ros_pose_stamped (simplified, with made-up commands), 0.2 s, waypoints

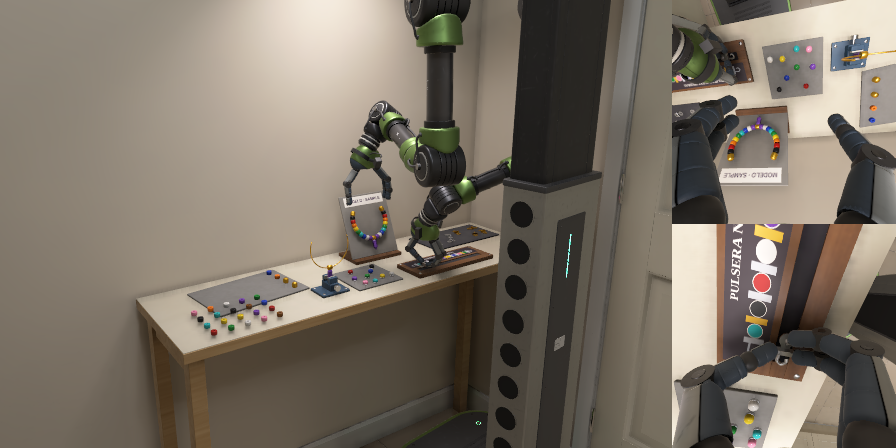R 273 15 821, -1 -8 -100, -98 -22 2, 11, tips 0 -15 129, 12 12 130, -12 15 131. L 370 168 1043, -4 -6 -100, 33 94 -7, 100, tips 0 59 146, 12 -58 147, -12 -58 147. Base. Camera -921 1343 1487, 74 -61 -29, -63 -77 -1
right_pose: {position: {x: 0.2730, y: 0.0153, z: 0.8214}, orientation: {x: 0.779, y: -0.626, z: 0.021, w: 0.032}}
right_gripper: {position: 0.0113}
right_thumb: {thumb_x: 0.0000, thumb_y: -0.0150, thumb_z: 0.1288}
right_index: {index_x: 0.0115, index_y: 0.0124, index_z: 0.1296}
right_middle: {middle_x: -0.0115, middle_y: 0.0146, middle_z: 0.1305}
left_pose: {position: {x: 0.3696, y: 0.1680, z: 1.0434}, orientation: {x: -0.167, y: -0.985, z: 0.032, w: 0.016}}
left_gripper: {position: 0.1003}
left_thumb: {thumb_x: 0.0000, thumb_y: 0.0590, thumb_z: 0.1458}
left_index: {index_x: 0.0115, index_y: -0.0585, index_z: 0.1470}
left_middle: {middle_x: -0.0115, middle_y: -0.0585, middle_z: 0.1470}
base: {forward: 0.0000, left: 0.0000, turn_left: 0.000}

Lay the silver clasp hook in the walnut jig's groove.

right_pose: {position: {x: 0.2729, y: 0.0165, z: 0.8160}, orientation: {x: 0.779, y: -0.626, z: 0.021, w: 0.032}}
right_gripper: {position: 0.0082}
right_thumb: {thumb_x: 0.0000, thumb_y: -0.0131, thumb_z: 0.1278}
right_index: {index_x: 0.0115, index_y: 0.0121, index_z: 0.1294}
right_middle: {middle_x: -0.0115, middle_y: 0.0124, middle_z: 0.1296}
left_pose: {position: {x: 0.3696, y: 0.1677, z: 1.0435}, orientation: {x: -0.167, y: -0.985, z: 0.031, w: 0.016}}
left_gripper: {position: 0.1004}
left_thumb: {thumb_x: 0.0000, thumb_y: 0.0592, thumb_z: 0.1460}
